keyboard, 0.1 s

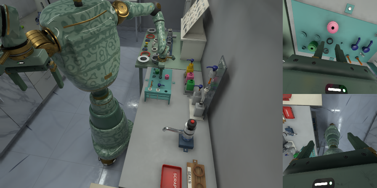R -333 358 389, 0 100 0, -100 1 -8, 110. L 148 821 1030, 1 100 0, -17 0 -99, 35. Base. Camera 880, -1 72 69, 100 1 0

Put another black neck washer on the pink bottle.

L> f1
